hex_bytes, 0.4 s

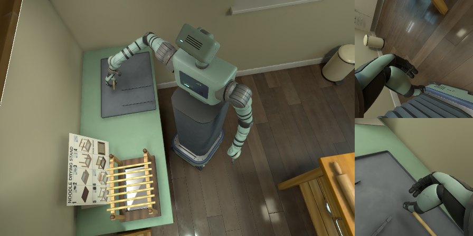R -569 1395 921, 15 98 -14, -93 9 -35, 23, tips 13 22 105, 18 58 106, 3 57 105. L 326 1745 482, -35 92 20, -91 -28 -30, 30, tips 13 -18 104, 17 -61 105, 3 -60 105. Base. Camera 2300, -6 91 41, 100 6 0

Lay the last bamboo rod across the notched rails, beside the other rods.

2CC7F187D7166B59B4B66800800800800800800800800800800800800800800800A1B800800800800800800800800800800800800
